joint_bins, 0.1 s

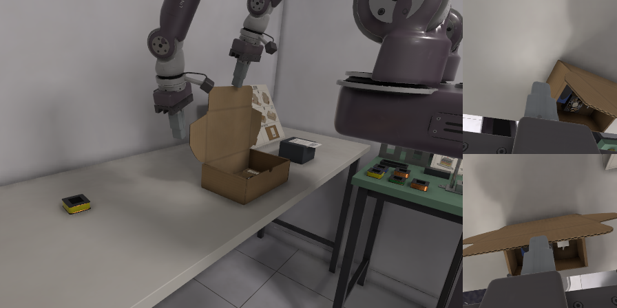R joints -14 25 20 90 -7 30 20, 529 -85 312, 27 0 -96, 0 -100 0, 0. L joints 4 52 4 94 31 30 -16, 520 159 189, 8 -26 -96, 25 -93 27, 0. Torso joints 841. Base. Camera -34 665 379, 57 -76 -30, -78 -62 7

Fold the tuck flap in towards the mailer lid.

127 124 130 133 127 125 130 0 128 128 128 128 128 128 128 0 128 128 128 128
